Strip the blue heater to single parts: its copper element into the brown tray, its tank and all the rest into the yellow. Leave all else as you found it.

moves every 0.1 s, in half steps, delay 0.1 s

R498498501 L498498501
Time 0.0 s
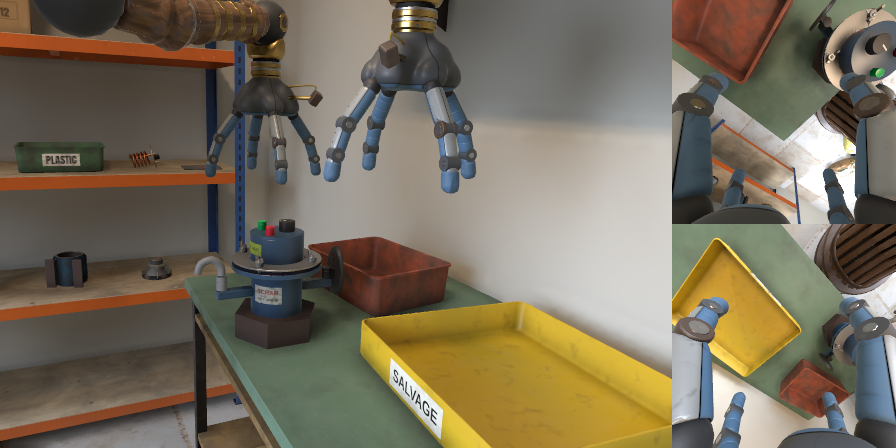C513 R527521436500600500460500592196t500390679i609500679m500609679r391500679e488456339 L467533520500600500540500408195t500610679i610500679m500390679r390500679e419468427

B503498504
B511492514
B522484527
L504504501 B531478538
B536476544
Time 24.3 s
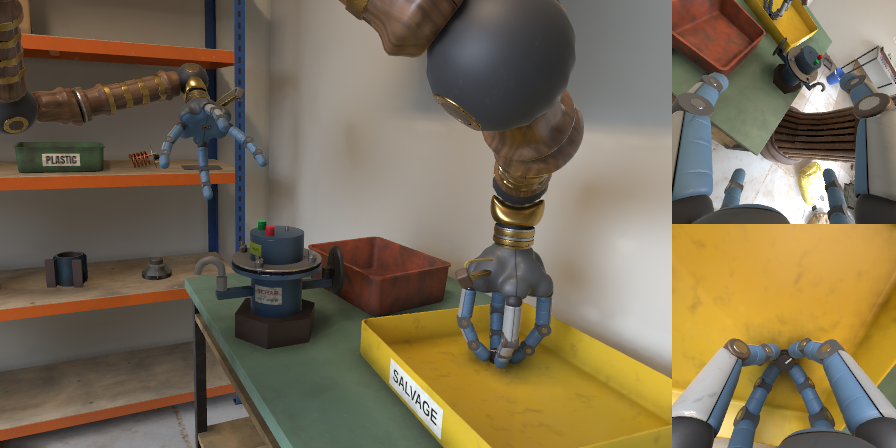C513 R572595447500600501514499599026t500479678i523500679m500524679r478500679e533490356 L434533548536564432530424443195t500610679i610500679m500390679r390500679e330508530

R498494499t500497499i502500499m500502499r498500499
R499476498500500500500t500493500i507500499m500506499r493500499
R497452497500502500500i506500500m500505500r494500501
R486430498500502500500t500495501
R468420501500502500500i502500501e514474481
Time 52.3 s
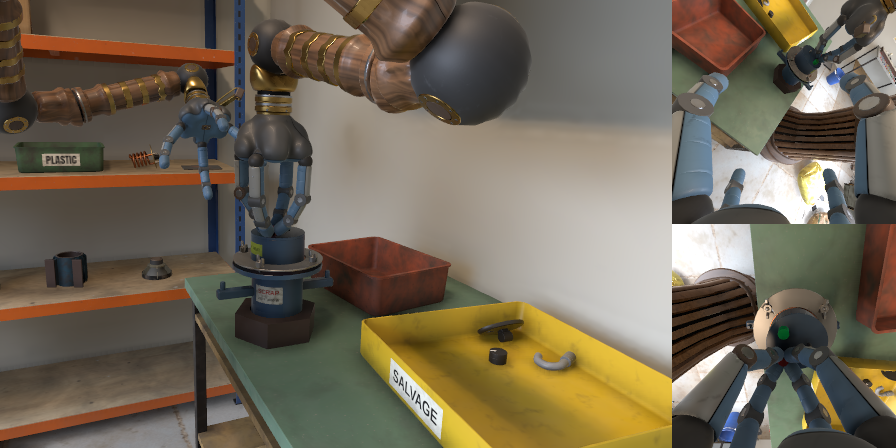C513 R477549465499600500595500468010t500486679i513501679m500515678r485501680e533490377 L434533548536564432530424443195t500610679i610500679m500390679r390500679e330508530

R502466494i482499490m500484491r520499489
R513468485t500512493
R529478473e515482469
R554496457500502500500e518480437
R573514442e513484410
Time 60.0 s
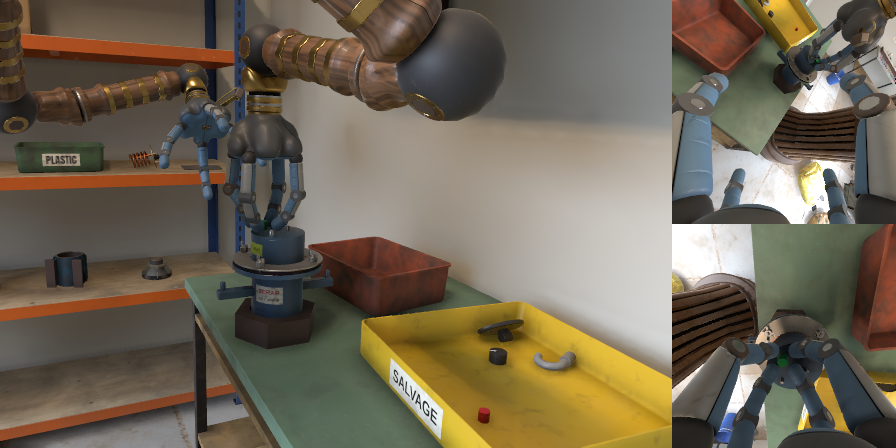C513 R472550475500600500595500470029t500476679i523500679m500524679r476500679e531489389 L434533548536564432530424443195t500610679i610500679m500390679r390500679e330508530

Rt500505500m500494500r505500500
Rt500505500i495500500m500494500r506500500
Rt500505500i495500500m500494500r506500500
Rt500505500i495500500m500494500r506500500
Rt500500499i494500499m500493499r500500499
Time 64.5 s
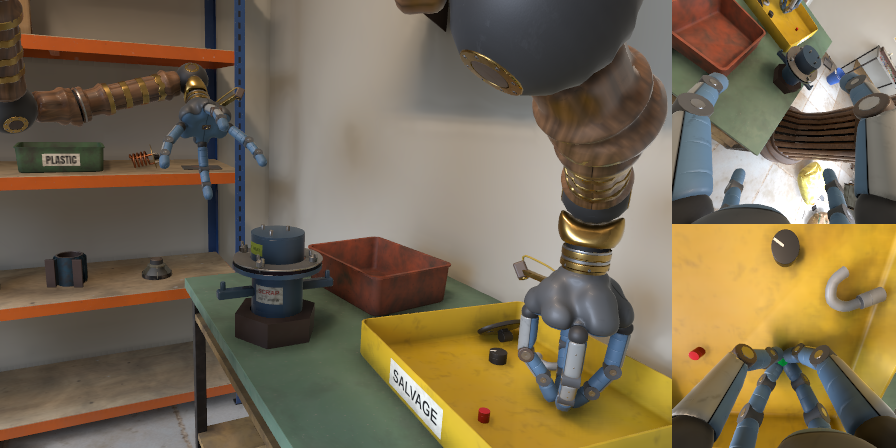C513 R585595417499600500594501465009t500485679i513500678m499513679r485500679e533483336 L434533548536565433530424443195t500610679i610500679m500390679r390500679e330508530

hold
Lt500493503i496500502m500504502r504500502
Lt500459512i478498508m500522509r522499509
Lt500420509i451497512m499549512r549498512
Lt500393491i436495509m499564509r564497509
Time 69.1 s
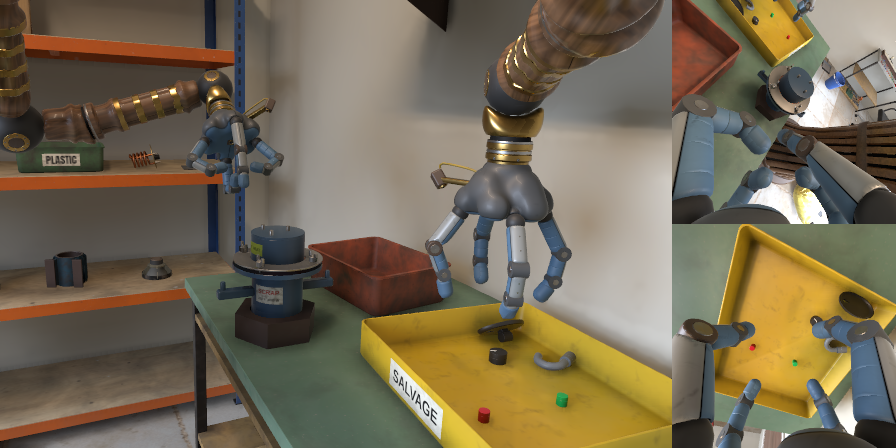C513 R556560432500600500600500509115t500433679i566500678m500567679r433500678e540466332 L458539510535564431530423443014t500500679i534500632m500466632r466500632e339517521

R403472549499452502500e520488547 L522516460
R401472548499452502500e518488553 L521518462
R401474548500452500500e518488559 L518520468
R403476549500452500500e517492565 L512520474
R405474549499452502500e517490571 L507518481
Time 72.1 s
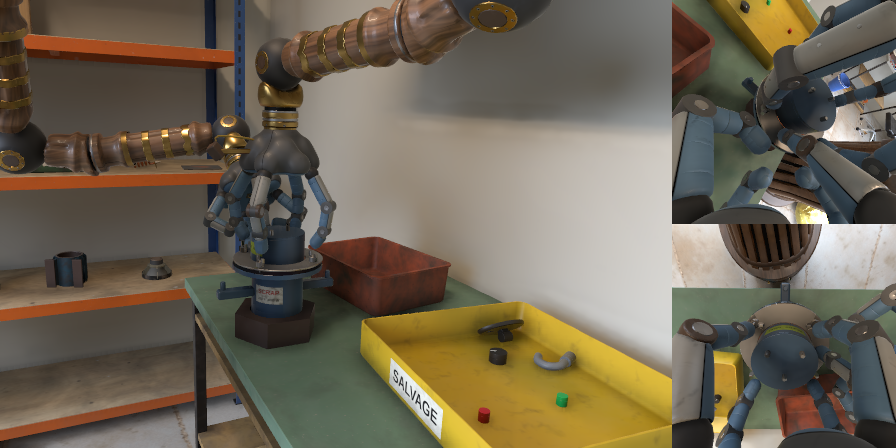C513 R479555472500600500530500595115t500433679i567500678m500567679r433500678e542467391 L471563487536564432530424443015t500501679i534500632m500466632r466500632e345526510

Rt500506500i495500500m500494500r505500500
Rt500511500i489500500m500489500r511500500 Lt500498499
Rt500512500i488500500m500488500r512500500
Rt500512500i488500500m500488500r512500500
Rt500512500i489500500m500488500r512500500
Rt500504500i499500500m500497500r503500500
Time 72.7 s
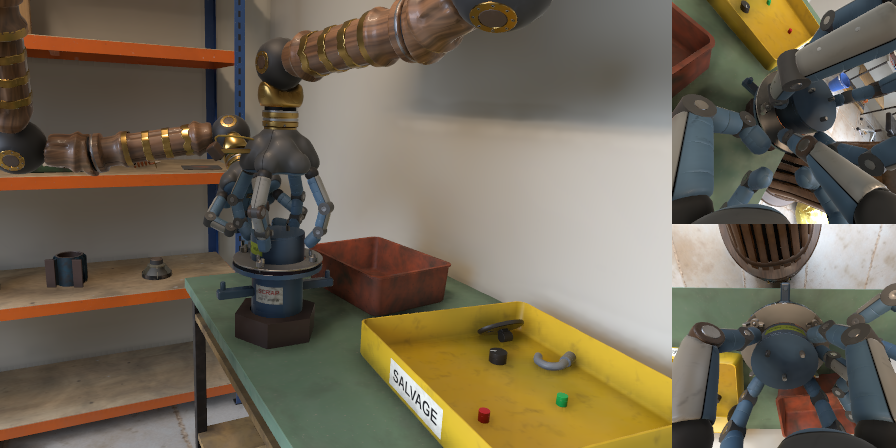C513 R479555472500600500530500595089t500446679i555500679m500554679r446500679e542467391 L471563487536564432530424443015t500501679i534500632m500466632r466500632e345526510

Rt500507497i488500496m500488496r510500497 Lt500498499
Rt500516494i475500492m500476491r522500492
Rt500523491i466500487m500467487r530500488
Rt500522492i467500488m500469488
Lt500497498
R501496498500500500500
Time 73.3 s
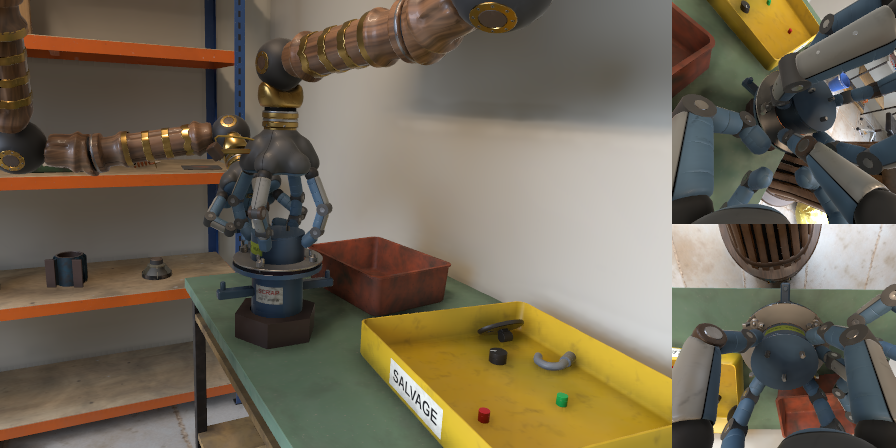C513 R479556472500600500530500595085t500448678i554500678m500552678r449500678e542467391 L471562487536564432530424443015t500500679i534500632m500466632r466500632e345526510

R501488498
R499474498
R499462498
R499464498
R501464496 L494492507
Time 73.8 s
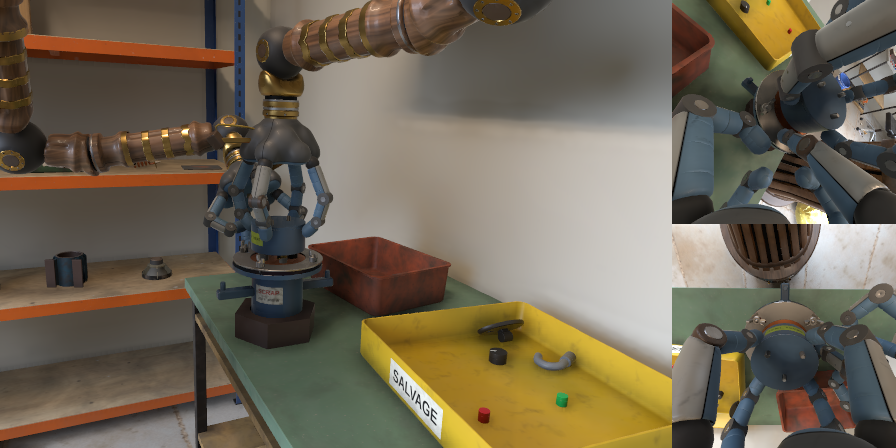C513 R480549472500600500530500595085t500448678i554500678m500552678r449500678e543464391 L471563487536564432529423443015t500500679i534500632m500466632r466500632e345526509

R502464492e509478498 L488474521
R519470478e515474475 L478460540t500499500
R542484456e519480441 L469460558t500501501
R562498437e519484412 L464464567t500502501
R571508427499502502500i468498489m501469489r528501490e517484397 L463472571
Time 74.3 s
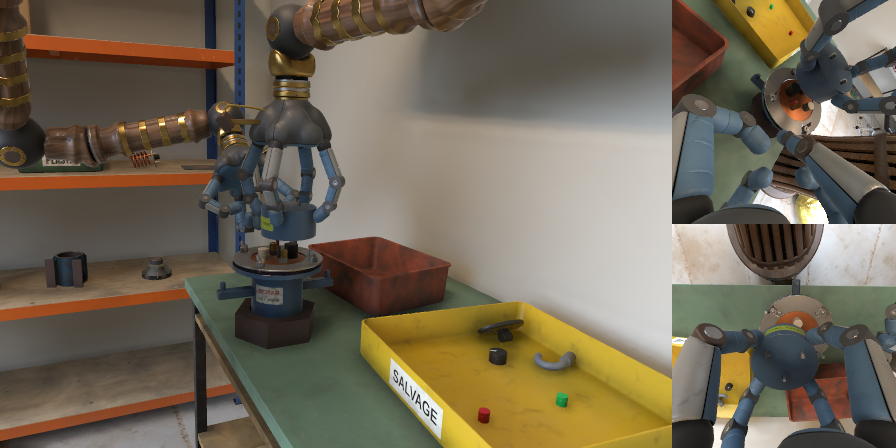C513 R488544464500600500530500595085t500448678i554500678m500552678r449500678e547459379 L465554500536565433530424442013t500499678i534500632m500466632r466500632e341522515

R574516424499504502500e512484393 L462476572
R574520424 L462480574
R576522424498504499500 L461480576
R575524426e494486405 L459480576
R574524425498504499500e492480412 L462480572
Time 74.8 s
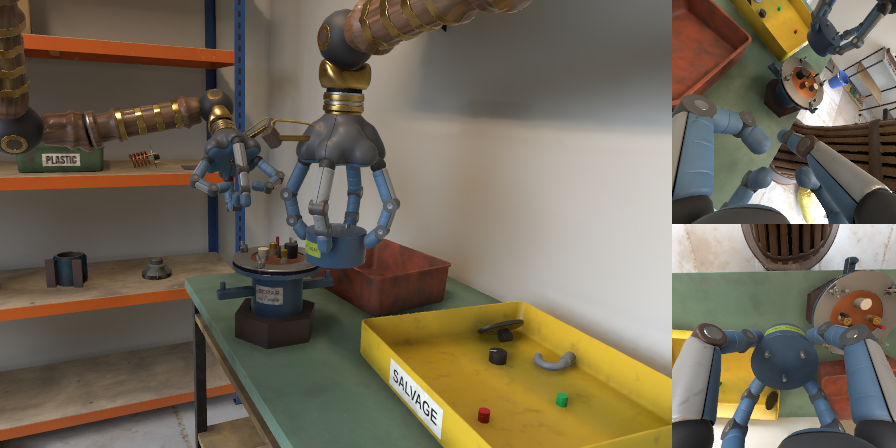C513 R509550443499600500533500594085t500448678i554500678m500552678r449500678e548455350 L455548521536565433529424443014t500500678i534500632m500466632r466500632e336516522

R574524425e488482411 L466482567
R573524427501504498500e483486414 L472486554
R574526425e481484422 L481490536
R574526425500504500500e481482430 L489494518
R574526425e479484436
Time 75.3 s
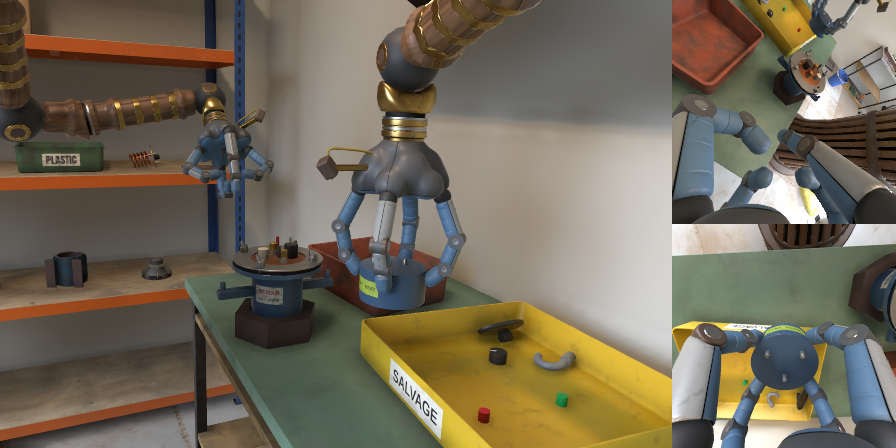C513 R529557423499600500536500593085t500448678i554500678m500552678r449500678e543450326 L448545534536564433529424443014t500500678i534500632m500466632r466500632e334511528

R573526427500504500500e478486440
R571528427
R571532427499504498500
R571534429499504498500
R569538433e482502468
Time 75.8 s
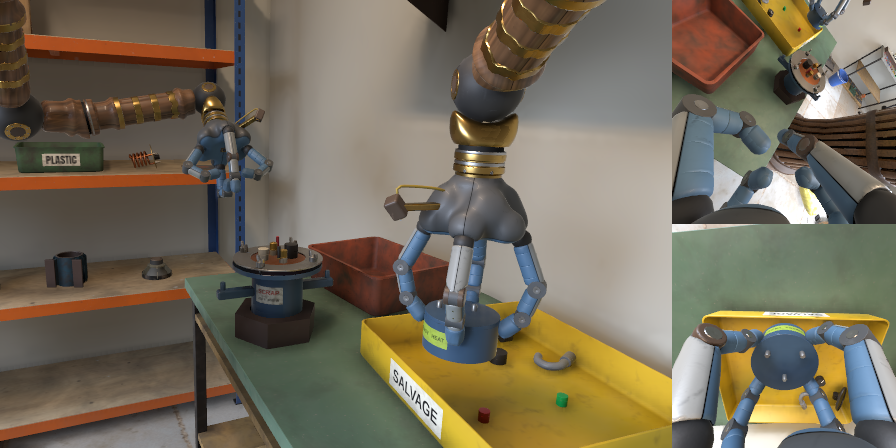C513 R549566403499600500539501592085t500448678i554500678m500552678r449500678e537448311 L448545534536565433530424443014t500500678i534500632m500466632r466500632e334511528

R564544435501502498500e484506475
R551546446e487516486
R533544464e491524495
R518546482e498528508
R504552493e500534515
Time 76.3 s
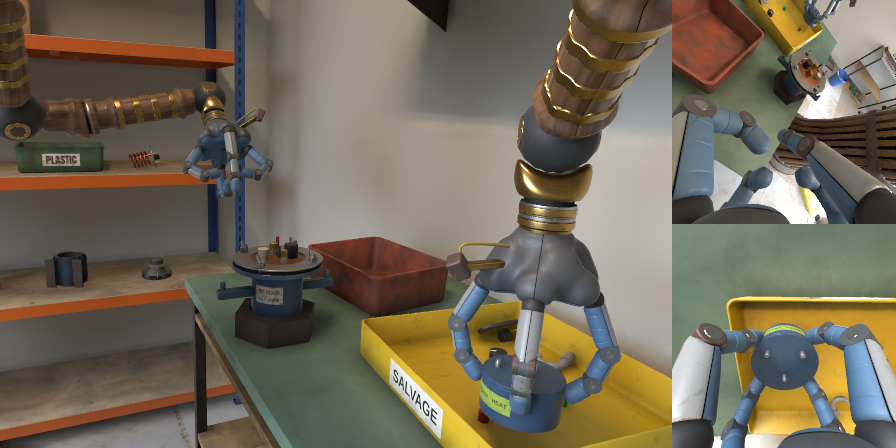C513 R562579391499600500540500592085t500448678i554500678m500552678r449500678e533453308 L448545534536565433530424442014t500500678i534500632m500466632r466500632e334511528

R501548498e499534516
R498540501e498530514
R496526499e501520513
R496512499500502500500
hold
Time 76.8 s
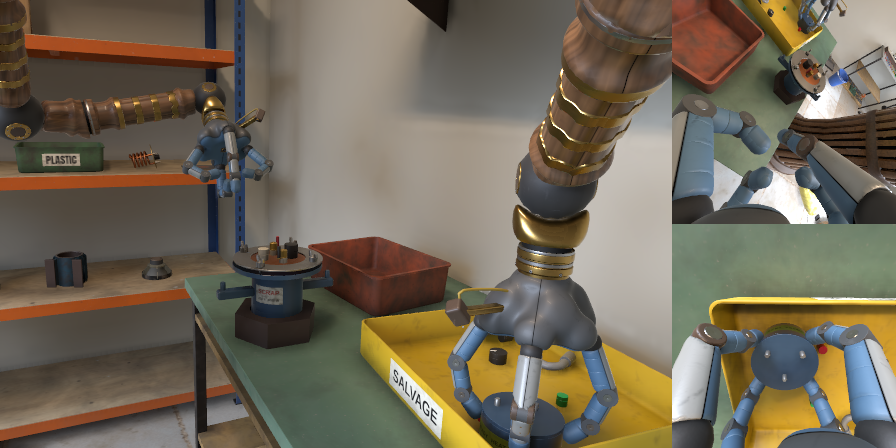C513 R562589391499600500540501592085t500448678i554500678m500552678r449500678e533459310 L448545534536565433530424443014t500500678i534500632m500466632r466500632e334511528

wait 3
R498498501 L496500501
hold
R498496501
L498500499
R498498499
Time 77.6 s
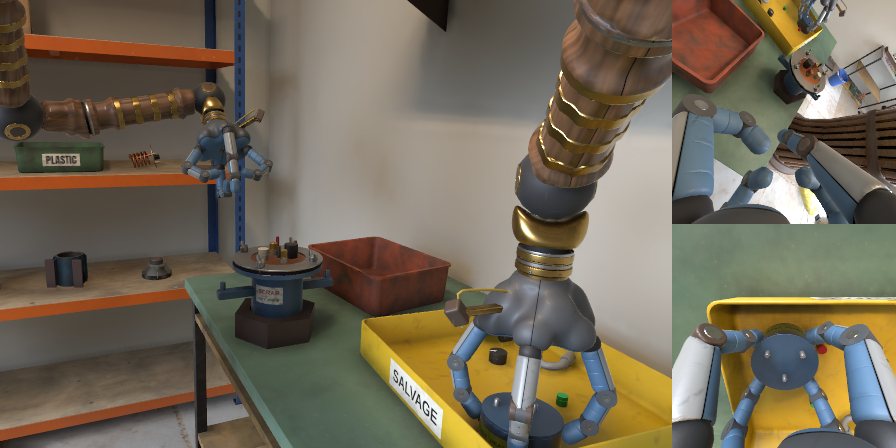C513 R562588391500600500541500591085t500448678i554500678m500552678r449500678e533459310 L448545534536565433530424443014t500500678i534500632m500466632r466500632e334511528

hold
Rt500511497i483499496m500484496r514500496
R498498499500498500500t500499500i499500500m500499500r501500500
Ri501500500m500501500r499500500
Rt500499500i501500500m500501500r499500500
Rt500499500i501500500m500502500r498500500
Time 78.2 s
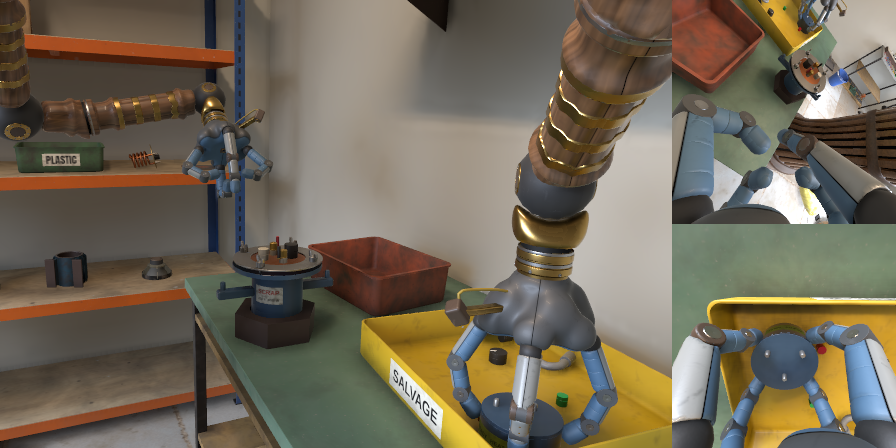C513 R562588391499600500540500592090t500446678i556500679m500554679r447500678e533459310 L448545534536565433530424443014t500500678i534500632m500466632r466500632e334511528

Rt500498500i502500500m500502500r498500500
R498484499t500493500i507500500m500508500r492500500
R498458499m500507500
R498442499i503500500m500505500
R497440497501502498500
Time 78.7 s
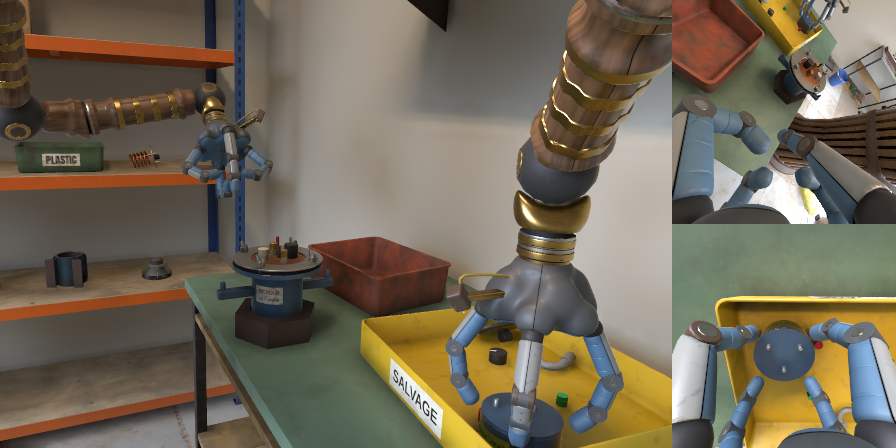C513 R562581391500600500540500592103t500439679i562500679m500561679r440500678e533455308 L448545534536565433530424443014t500500678i534500632m500466632r466500632e334511528

R498454499e504470493
R498478499500500500500
hold
R498500499
hold
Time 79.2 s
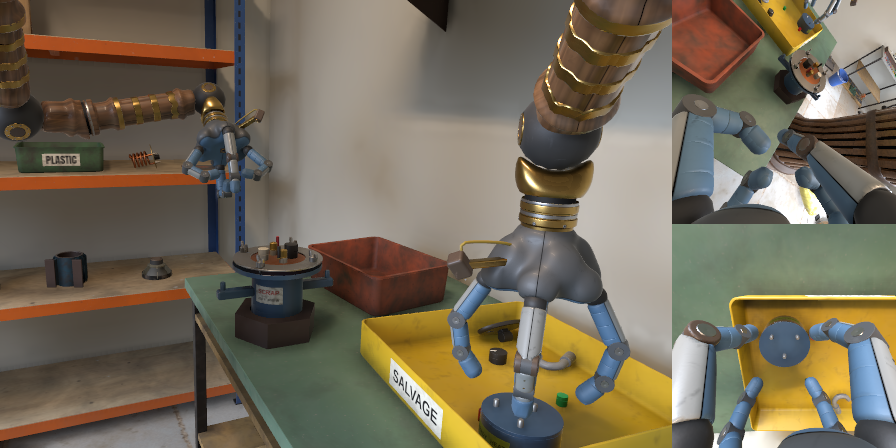C513 R562575391500600500540500592104t500438679i561500679m500561679r439500678e533450307 L448545534536565433530424443014t500500678i534500632m500466632r466500632e334511528

hold
hold
R496498499
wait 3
Rt500497501i505500501m500503501r495500502
Rt500486504i522500503m500514503r478500503
Rt500470504i548500499m500531503r452500500
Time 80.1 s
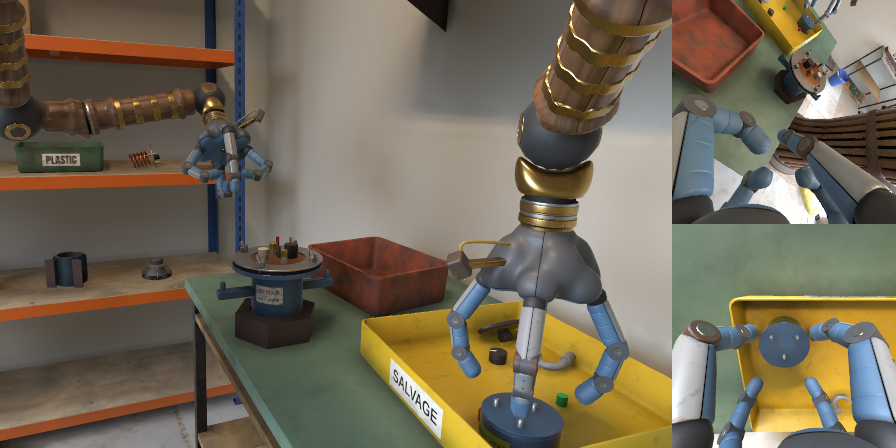C513 R561575391500600500540500592107t500437679i564500679m500563679r436500679e533450306 L448545534536565433530424443014t500500678i534500632m500466632r466500632e334511528

Rt500464501i566500486m500541500r435500488
Rt500470497i561500478m500535497r440500479
Rt500480496i534500484r467500483
Rt500488497i518500487r484500489
Ri508500493r491500492
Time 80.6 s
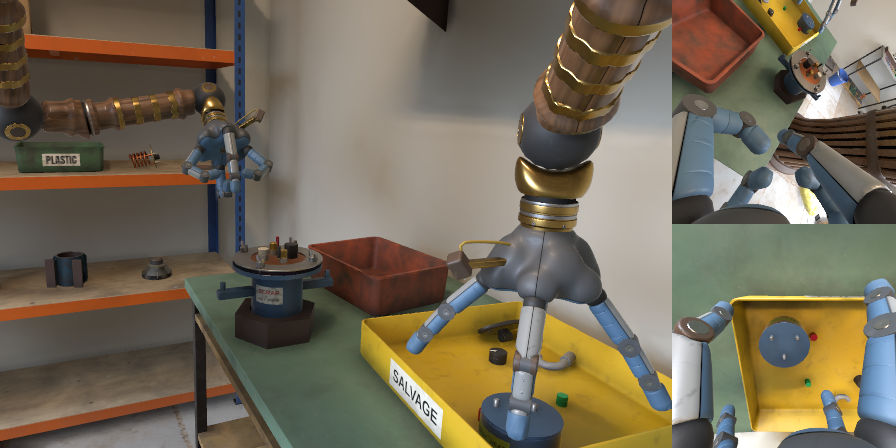C513 R561575391500600500540500592196t500393680i639500663m500608679r362500664e533450306 L448545534536565433530424443014t500500678i534500632m500466632r466500632e334511528

Rt500498500i506500495
Rt500501500
R496492501t500510500m500495500
R490478505500498500500t500513500m500489500
R480466519500496500500t500512500m500489500
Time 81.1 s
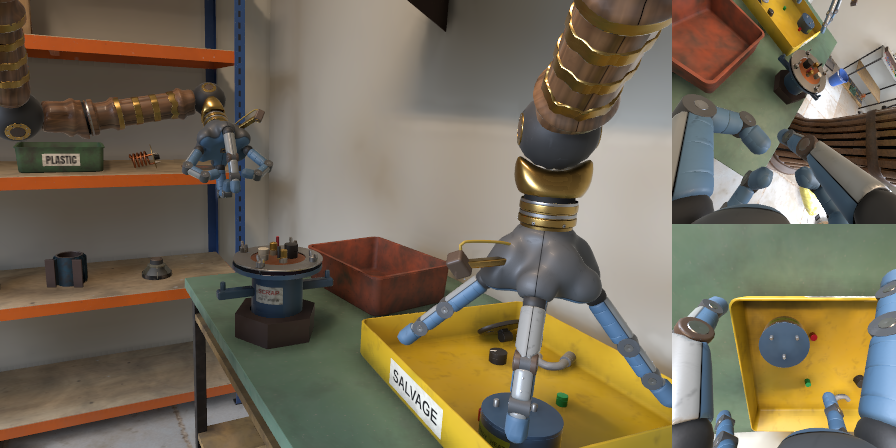C513 R561574392500600500540500592192t500395679i646500657m500606679r359500662e534449306 L448545534536565433530424443014t500500678i534500632m500466632r466500632e334511528

R465462536500492500500t500508500m500489500
R452462551500488500500t500506500m500490500
R443464561500484500500t500504500m500489500e526486541
R437470565500480500500t500505500m500489500
R435474567499478502500t500507500m500489500
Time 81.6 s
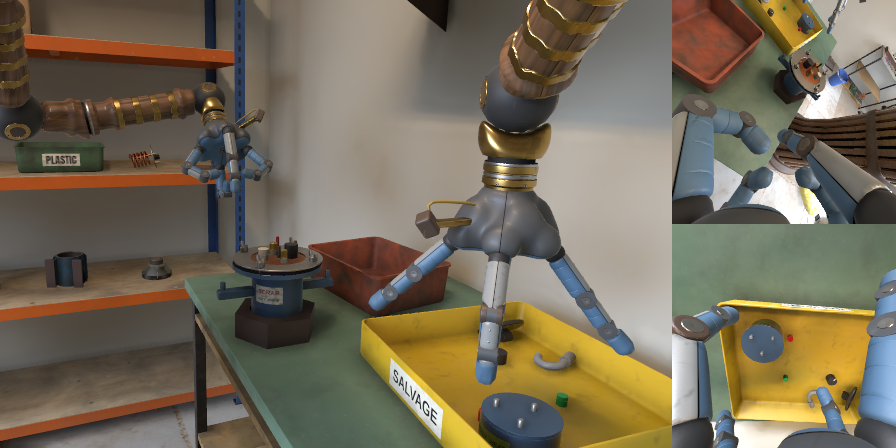C513 R550564404501600500530500595162t500408679i646500658m500589679r359500662e538445313 L448545534536565433530424443014t500500678i534500632m500466632r466500632e334511528

R435476567499478502500t500508500m500489500
R434478569500478500500t500508500m500489500e528504562
R434482569502478501500t500507500m500489500e528500568
R433482568500478500500t500507500m500489500
R433482568500478500500t500508500m500488500
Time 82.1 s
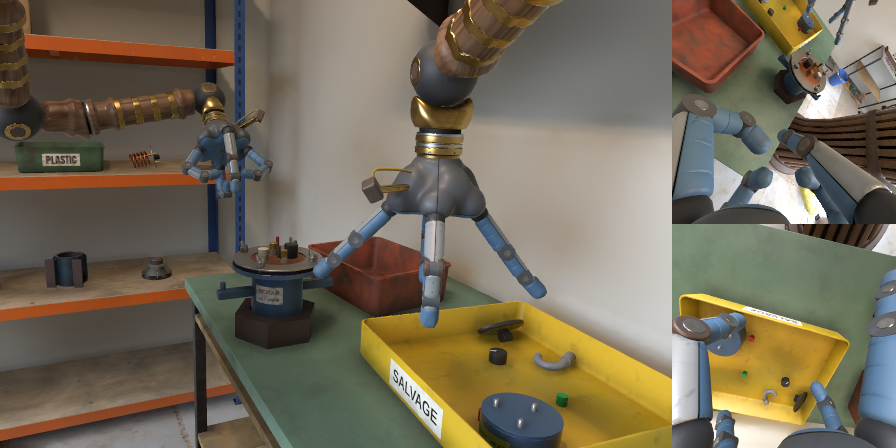C513 R532559423500600500509500600134t500419679i646500658m500572679r359500662e546446331 L448545534536565433530424443014t500500678i534500632m500466632r466500632e334511528

R434484569499478502500t500508500m500488500
R435484567501478502500t500508500m500488500
R434484569502478501500t500510500m500487500e514508587
R435486567500478500500t500511500m500487500e513506593
R434484569500478500500t500512500m500487500e508508596
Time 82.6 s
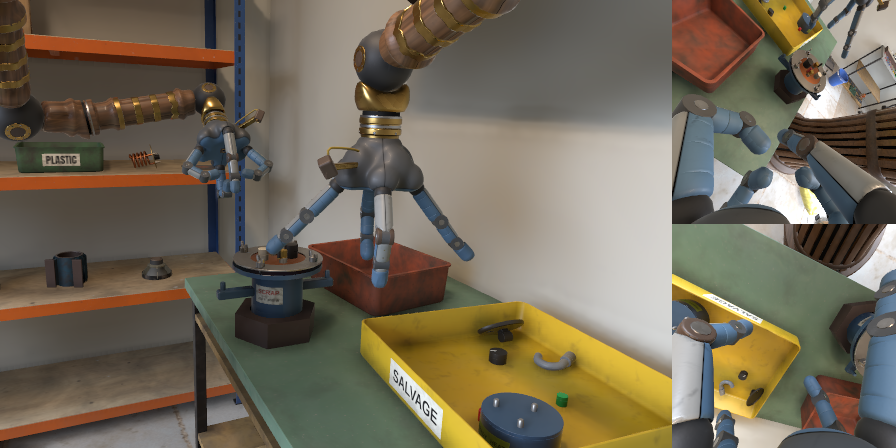C513 R514555442500600500488500599103t500433679i646500658m500555679r359500662e550449354 L448545534536565433530424443014t500500678i534500632m500466632r466500632e334511528

R434484569500478500500t500512500m500487500e504508595
R433486566502478501500t500513500m500487500e498508595
R435486567502480501500t500513500m500486500e494506594
R436484565500482500500t500513499m500486499e489508595
R439484561500484500500t500513499m500493499e487506588
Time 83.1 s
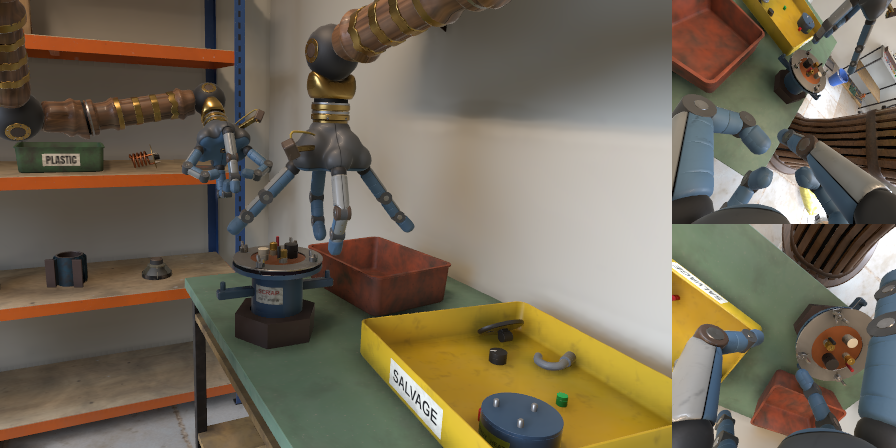C513 R497551461500600500469500595064t500452679i646500658m500535680r359500662e549450380 L448545534536565433530424443014t500500678i534500632m500466632r466500632e334511528

R445486555502490501500t500512500m500494499e484506577
R456490544502494501500t500511500e485508560
R469492528t500511500e488508540
R483494516t500504498i499500501m500492497r496500496e493502523
Rt500501500i500501500m500499500r495500495
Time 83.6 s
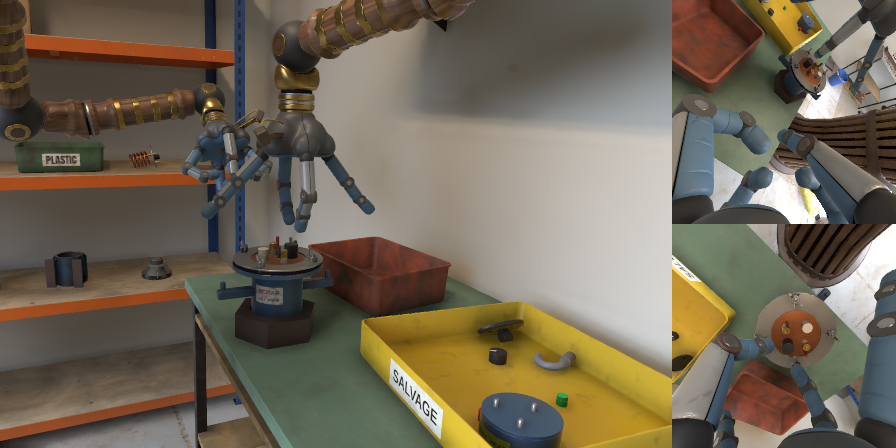C513 R485548474500600500462501592038t500471679i646500658m500527679r359500662e546451395 L448545534536565432530424443014t500500678i534500632m500466632r466500632e334511528

Rt500501499i500501500m500498499
R499500498t500510497i498500502m500489495r497500497
Rt500500501i500499500m500502501r494500495
R499508498t500499500m500499500
R499524496t500505498i498500502m500493497r497500497
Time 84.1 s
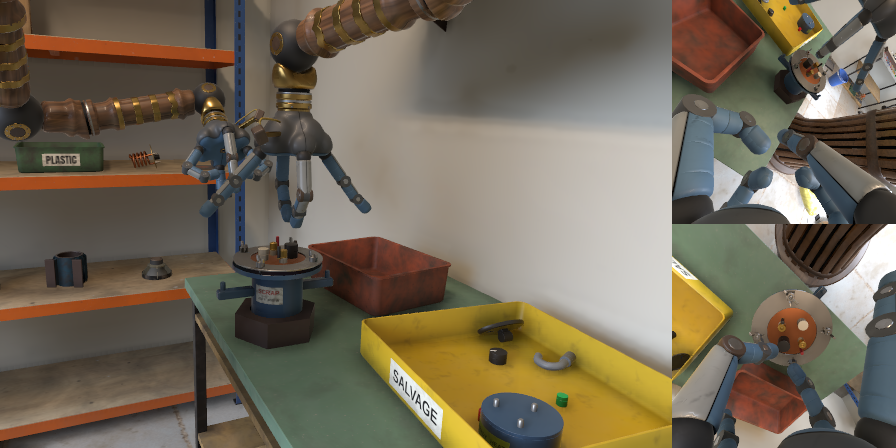C513 R485548475500600500462500592027t500474677i645500659m500521676r359500662e546452395 L448545534536565433530424443014t500500678i534500632m500466632r466500632e334511528

R499538496t500500501i501500499m500504502r497500497
R499546496500502500500
R499544496
R499534496
R501520496502500501500e498508501
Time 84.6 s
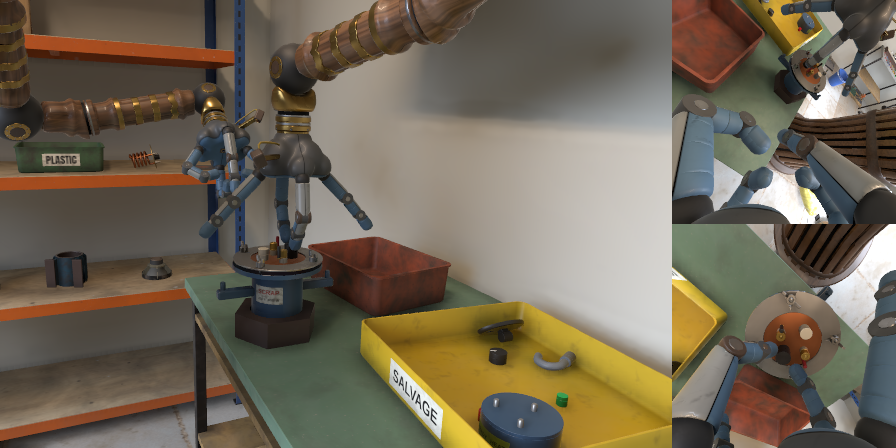C513 R484559474500600499463500593033t500473679i646500658m500525679r355500658e544459395 L448545534536565433530424443014t500500678i534500632m500466632r466500632e334511528

R499508498
hold
hold
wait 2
R501498496
hold
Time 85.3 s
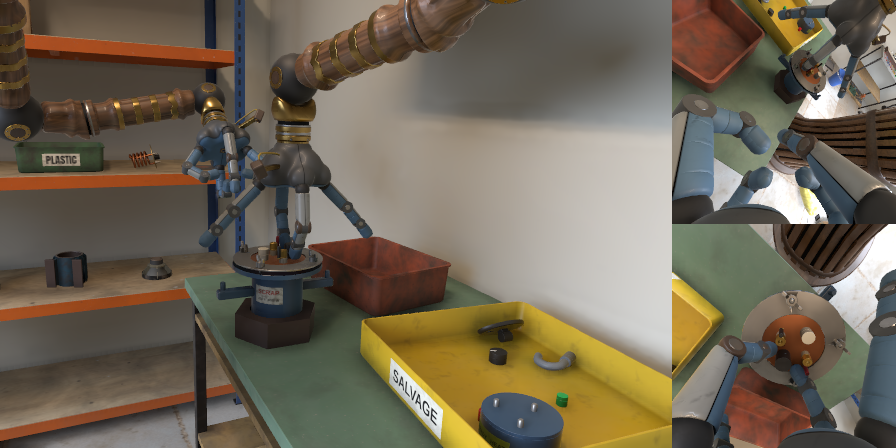C513 R484561474500600500463500593034t500473679i646500658m500526679r355500658e544459395 L448545534536565433530424443014t500500678i534500632m500466632r466500632e334511528

R501500496
R501500496
hold
hold
Rt500502500m500497500
Rt500505500m500495500
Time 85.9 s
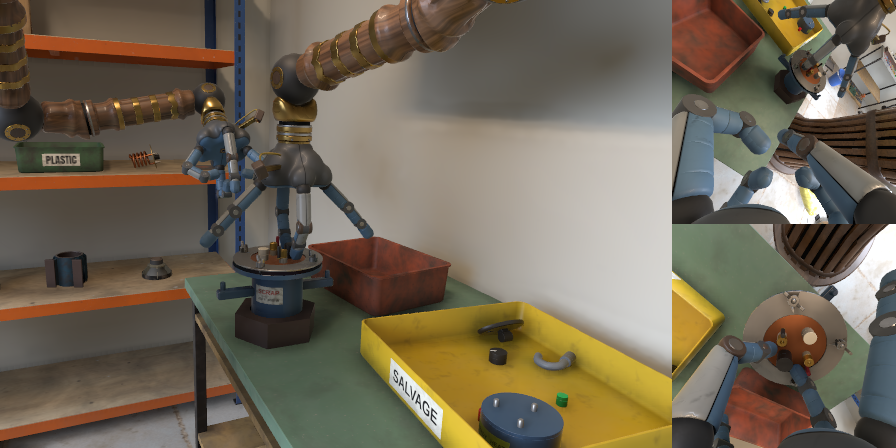C513 R485561474500600500463500593033t500473679i646500658m500526679r355500658e544459394 L448545534536565433530424443014t500500678i534500632m500466632r466500632e334511528

hold
Rt500505500m500495500
Rt500505500m500495500
Rt500505500m500497500
Rt500501500
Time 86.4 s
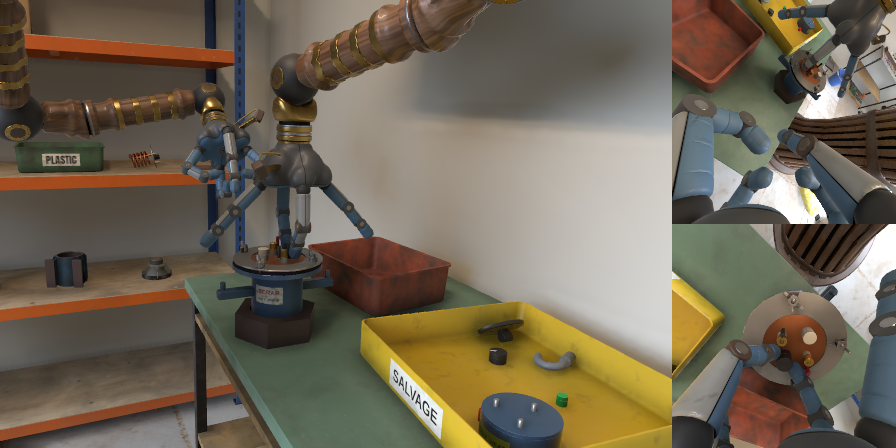C513 R485561474500600500463500593021t500480679i646500658m500521680r355500658e544459394 L448545534536565433530424443014t500500678i534500632m500466632r466500632e334511528

Rt500507496i498500502m500488493r502500502
Rt500514491i494500505m500477486r508500506
Rt500519488i493500506m500470480
Ri492500506m500471481r508500506
Ri492500506r508500506
R499492498i492500506r508500505
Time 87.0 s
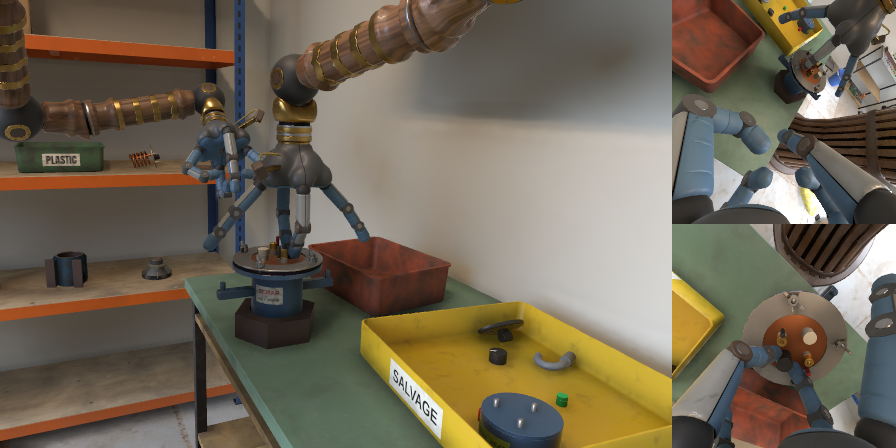C513 R485561474500600500463500593018t500482678i638500664m500519678r363500664e544459394 L448545534536565433530424443014t500500678i534500632m500466632r466500632e334511528

R499478498i492500505r508500505
R501462498i492500505r508500505
R508456494i492500505r508500505
R518458489498504499500i492500505r508500504
R546466478498510499500i492500505r509500504e517470463
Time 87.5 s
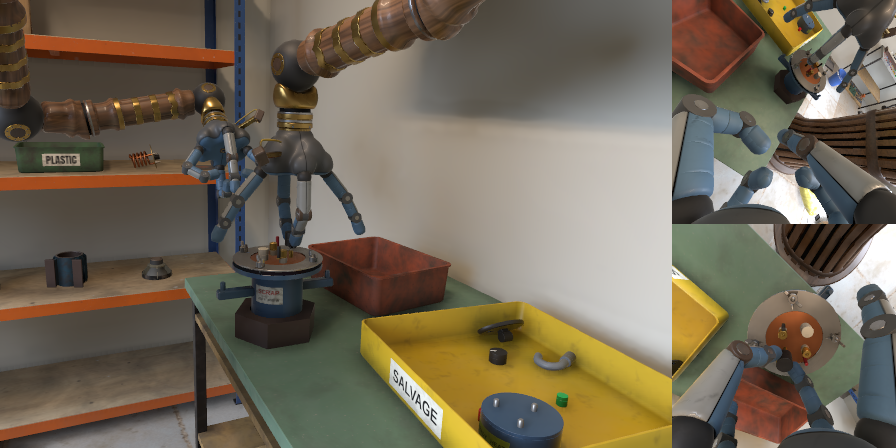C513 R486554474500600500463500593018t500482678i626500672m501519678r375500673e546454392 L448545534536565433530424443014t500500678i534500632m500466632r466500632e334511528

R576480466500516500500i494500503r508500504e521472435
R594496456500524500500e519482420
R597506453500530500500
R596512455500532500500i498500501
R596514457500530500500
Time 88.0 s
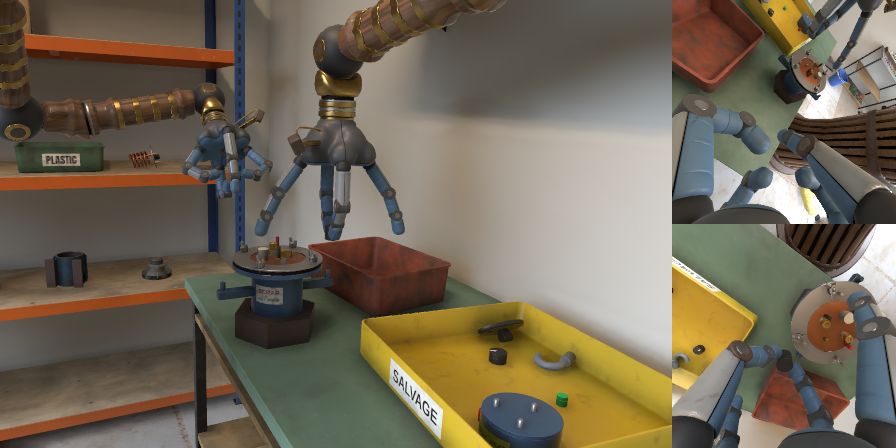C513 R508551464500600500483500599018t500482678i619500676m501519678r384500677e550451371 L448545534536565433530424443014t500500678i534500632m500466632r466500632e334511528

R596518457500530500500e502498436
R596520457501532498500
R596522457501532498500
R594524456501532498500
R593526458501532498500e493510458
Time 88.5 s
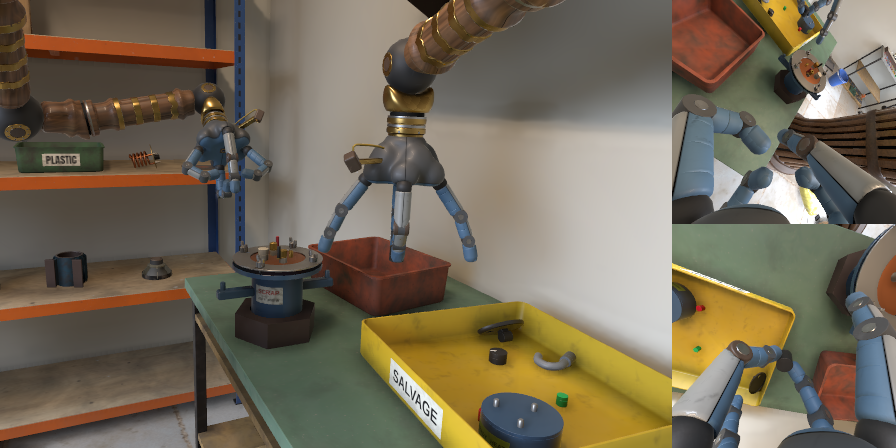C513 R534557453500600500513500599018t500482678i617500677m501519678r385500677e549452354 L448545534536565433530424443014t500500678i534500632m500466632r466500632e334511528

R591530458500532500500e493512467
R591534458498532499500e491518473
R588540461499532498500e490524478
R584548462501532498500e490528485
R577558464501530498500e490532493
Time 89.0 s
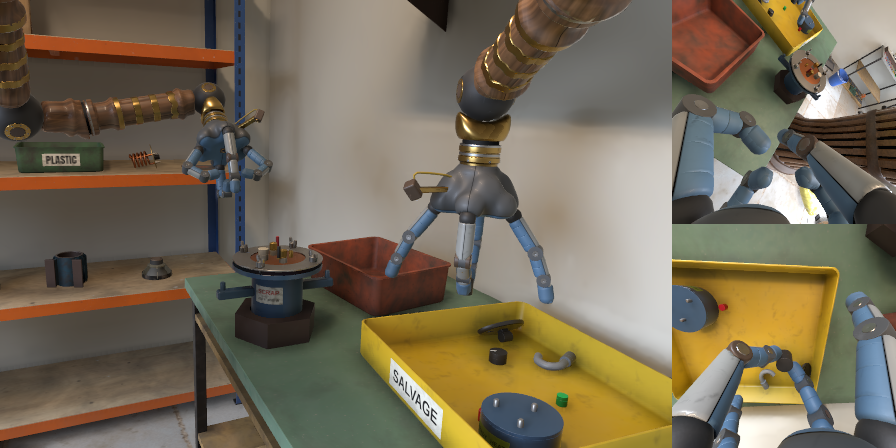C513 R560567442499600499542501591018t500482678i617500677m501519678r385500677e547458346 L448545534536565433530424443014t500500678i534500632m500466632r466500632e334511528

R567568469501524498500t500518489i499500500m498472482
R550576477501516498500
R529576486501508496500
R510568493501504496500e490538522
R499554498
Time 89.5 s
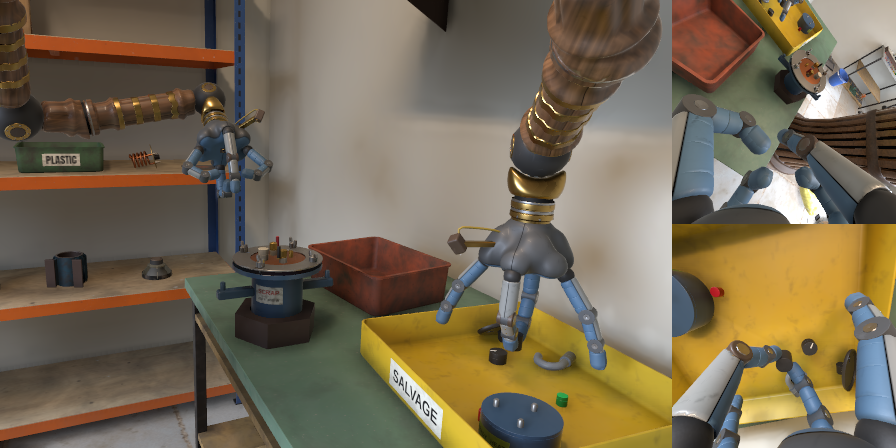C513 R574587436499600500557501582018t500482678i616500677m500519678r385500677e543469348 L448545534536565433530424442014t500500678i534500632m500466632r466500632e334511528

R496538501
R498520501
hold
R499498498
hold
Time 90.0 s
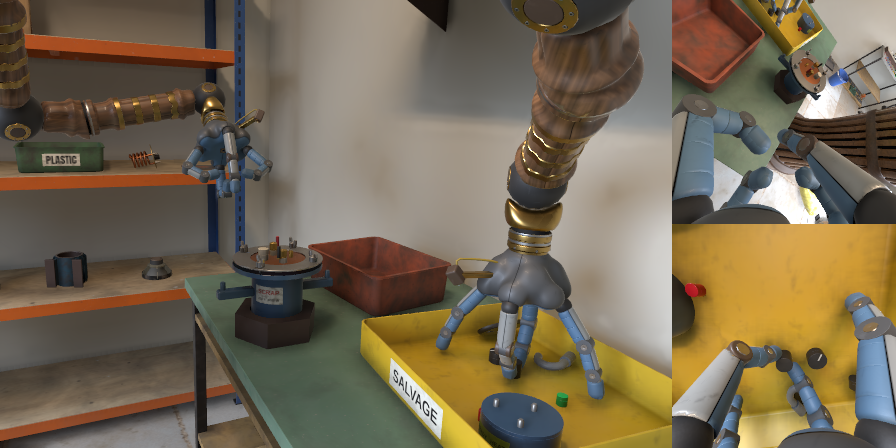C513 R574594436500600500557500582018t500482678i616500677m500519678r385500677e542472350 L448545534536565433530424443014t500500678i534500632m500466632r466500632e334511528

Rt500514492i499500500m500478487
Rt500505497i499500500m500492496
Rt500499500i501500500m500501500
R498498499500498500500t500499500i501500500
Rt500499500m500502500
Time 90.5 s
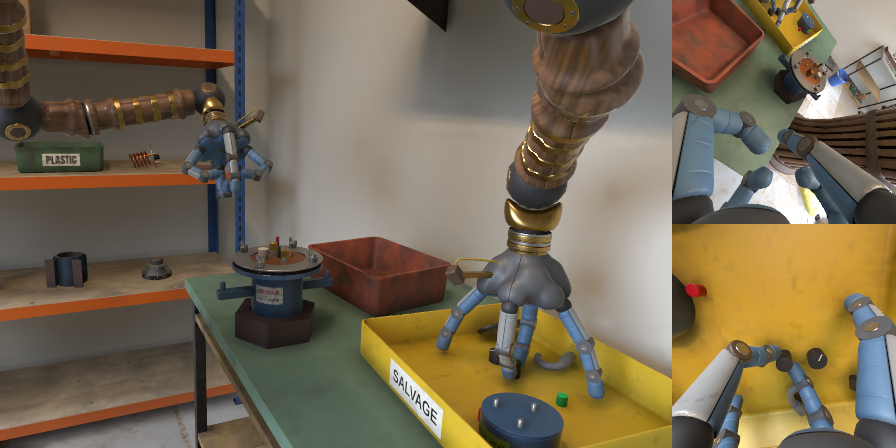C513 R574594436500600500557500582021t500480678i616500677m500521679r385500677e542472350 L448545534536565433530424443014t500500678i534500632m500466632r466500632e334511528

Rt500498499m500502499
R499496498t500497499m500503499
R499476498
R496452499i511500494r489500494
R480436505500498500500t500499501i517500490m500501501r483500491e513464491
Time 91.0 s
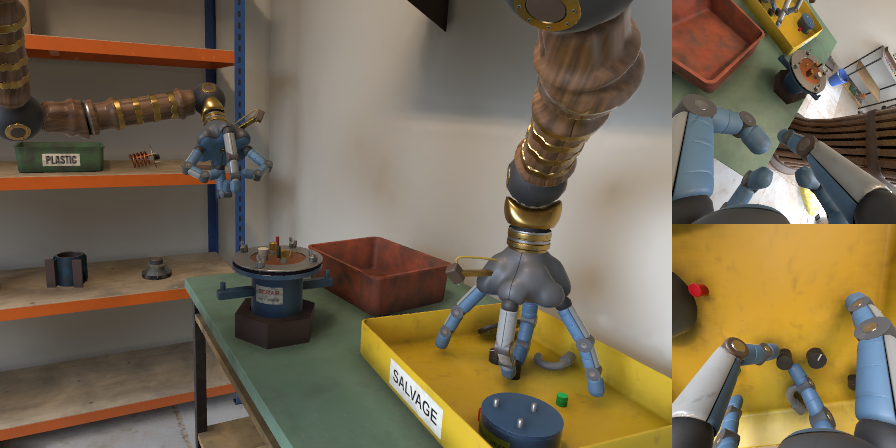C513 R574590436500600500557500582028t500477678i617500677m500524678r385500677e543470348 L448545534536565433530424443014t500500678i534500632m500466632r466500632e334511528

R461430512500494500500t500499501i523500486r483500491e513462491
R438434520500486500500t500499501i518500488r484500490e512466495
R418442524499478502500i512500490r486500489e512470503
R409448528499472502500i506500495r488500491e511472512
R404454529499468502500i505500496e510478522
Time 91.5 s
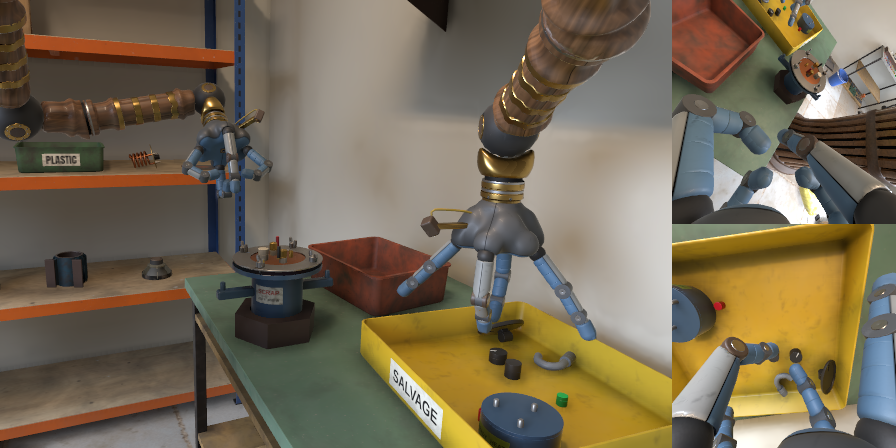C513 R559573441501600500546499589030t500476679i641500662m500525679r360500662e546460346 L448545534536565433530424443014t500500678i534500632m500466632r466500632e334511528

R402458528499468502500r496500497e509482526
R402462530499468502500e510484532
R402464530499470502500e509486540
R400464529499470502500e509486548
R400464529499468502500
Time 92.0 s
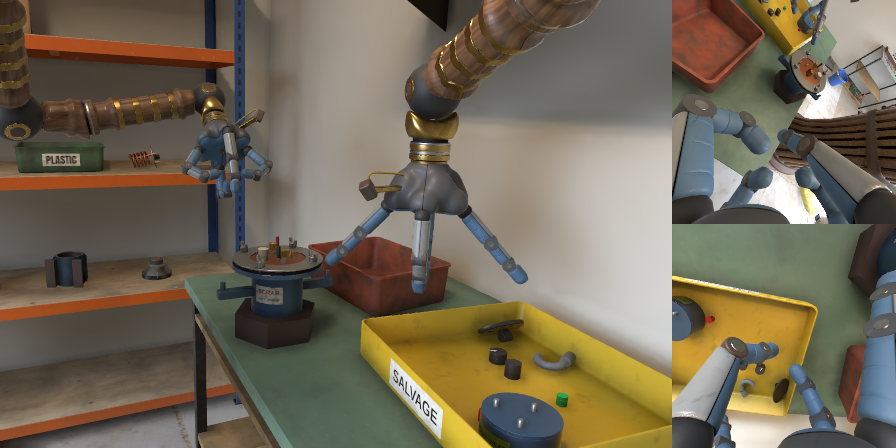C513 R532562449501600500518500598030t500476679i644500659m500525679r354500658e549454354 L448545534536565433530424443014t500500678i534500632m500466632r466500632e334511528

R402466530499468502500
R402466530499470502500
R402466530500470500500e503490568
R400468529500468500500e501490575
R400470529499468502500e496496578
